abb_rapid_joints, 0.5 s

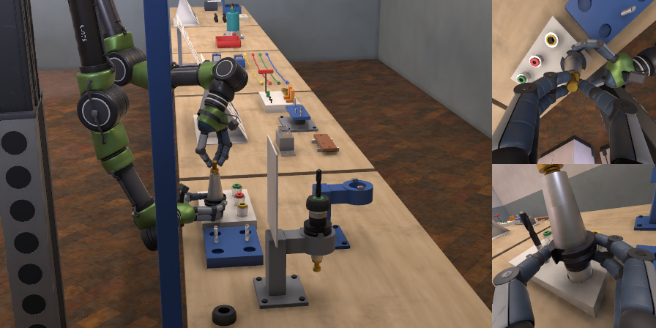R joints 21 -1 28 92 -93 -55, 386 -106 874, 87 49 -4, 48 -86 -14, 51, tips 0 -38 145, 12 35 146, -12 26 146. L joints -38 13 85 39 -106 82, 390 -106 994, 1 0 -100, -82 -57 -1, 12, tips 0 15 144, 12 -12 146, -12 -14 146. Torso joints 827. Base. Camera 152 -1965 1640, 16 93 -33, 98 -18 -1
T_ROB_R: MoveAbsJ [20.8,-0.9,28.2,91.6,-93.2,-55.3], vmax, fine, tool0;
T_ROB_R: g_MoveTo 50.9;
T_ROB_R: Set_thumb [0.0,-37.6,144.6];
T_ROB_R: Set_index [11.5,34.6,146.4];
T_ROB_R: Set_middle [-11.5,26.3,145.8];
T_ROB_L: MoveAbsJ [-38.1,12.6,84.9,39.4,-106.5,81.6], vmax, fine, tool0;
T_ROB_L: g_MoveTo 11.7;
T_ROB_L: Set_thumb [0.0,15.4,144.1];
T_ROB_L: Set_index [11.5,-12.5,146.3];
T_ROB_L: Set_middle [-11.5,-14.3,146.2];
Set_torso [827.3];
Set_base [0.0,0.0,0.0];

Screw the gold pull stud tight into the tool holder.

T_ROB_R: MoveAbsJ [20.8,-0.9,28.2,91.7,-93.2,-55.2], vmax, fine, tool0;
T_ROB_R: g_MoveTo 35.9;
T_ROB_R: Set_thumb [0.0,-7.4,136.5];
T_ROB_R: Set_index [11.5,6.1,138.6];
T_ROB_R: Set_middle [-11.5,2.5,137.0];
T_ROB_L: MoveAbsJ [-41.5,1.5,98.7,22.8,-67.5,143.2], vmax, fine, tool0;
T_ROB_L: g_MoveTo 16.5;
T_ROB_L: Set_thumb [0.0,16.7,144.3];
T_ROB_L: Set_index [11.5,-16.6,146.3];
T_ROB_L: Set_middle [-11.5,-16.2,146.2];
Set_base [0.0,-0.1,0.0];
